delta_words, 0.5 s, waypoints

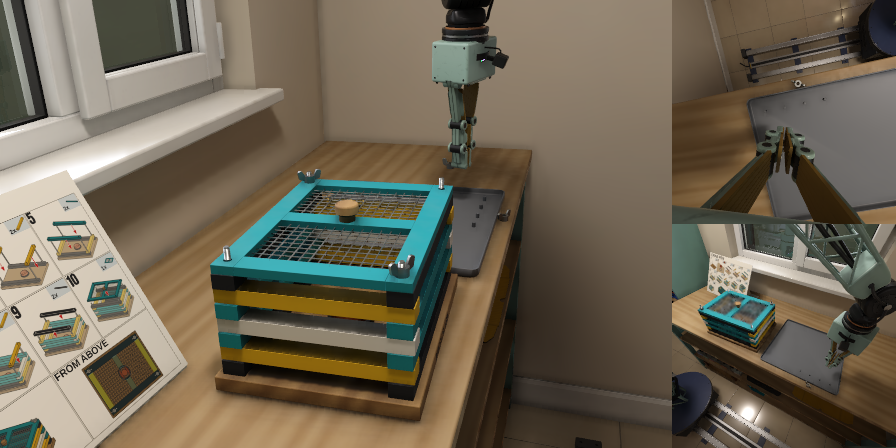R 245 379 1306, 0 100 2, -63 2 -77, 2. Base. Camera 492, -2 37 93, 100 5 0

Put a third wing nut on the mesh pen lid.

R left 69 up 106 near 96 tipnear 1 ccw 34 close 2 B500500500
